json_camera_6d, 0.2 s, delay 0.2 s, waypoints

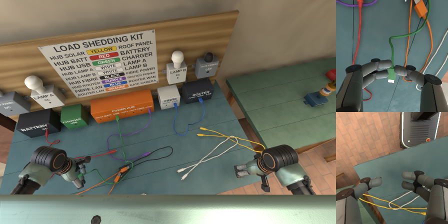R 339 261 706, 0 52 85, -100 0 0, 37, tips 0 -27 130, 12 26 131, -12 26 131. L -369 276 718, 2 55 83, 43 75 -50, 6, tips 0 13 128, 12 -8 129, -12 -14 130. Base. Head 0 58. Camera 817, 0 -52 -85
{"right": {"position": [0.339, 0.261, 0.706], "rotation": [0.004, 0.854, -0.520, -1.000, 0.002, -0.004], "gripper": 0.037, "thumb": [0.000, -0.027, 0.130], "index": [0.012, 0.026, 0.131], "middle": [-0.012, 0.026, 0.131]}, "left": {"position": [-0.369, 0.276, 0.718], "rotation": [0.902, -0.368, 0.225, 0.431, 0.748, -0.505], "gripper": 0.006, "thumb": [0.000, 0.013, 0.128], "index": [0.012, -0.008, 0.129], "middle": [-0.012, -0.014, 0.130]}, "base": [0.000, 0.000, 0.000], "head": [0.001, 1.020]}

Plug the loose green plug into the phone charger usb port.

{"right": {"position": [0.339, 0.261, 0.707], "rotation": [0.003, 0.854, -0.520, -1.000, 0.000, -0.007], "gripper": 0.036, "thumb": [0.000, -0.027, 0.130], "index": [0.012, 0.026, 0.131], "middle": [-0.012, 0.027, 0.131]}, "left": {"position": [-0.346, 0.235, 0.648], "rotation": [0.930, -0.312, 0.192, 0.365, 0.740, -0.565], "gripper": 0.000, "thumb": [0.000, -0.005, 0.116], "index": [0.012, 0.007, 0.121], "middle": [-0.012, 0.002, 0.121]}, "base": [0.000, 0.000, 0.000], "head": [-0.001, 1.018]}
